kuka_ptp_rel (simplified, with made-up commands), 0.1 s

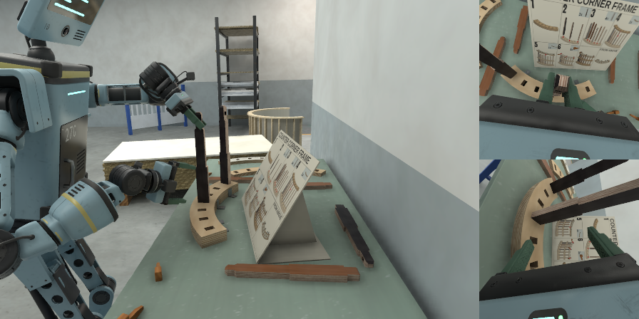R joints 10 37 -19 129 -139 40 -87, 434 -147 137, 71 62 -34, 33 13 93, 100. L joints 99 8 -77 102 -130 92 73, 495 -67 309, 65 -17 -74, -26 -97 0, 18. Torso joints 504. Base. Camera 448 -1075 471, 16 95 -27, 98 -17 -2

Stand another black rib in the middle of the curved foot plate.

R: PTP_REL {A1 -0.07, A2 0.00, A3 -0.01, A4 0.00, A5 -0.02, A6 -0.03, A7 -0.01}
L: PTP_REL {A1 -0.01, A2 -0.05, A3 0.01, A4 0.01, A5 0.03, A6 0.05, A7 0.04}
L: GRIP(40.8)
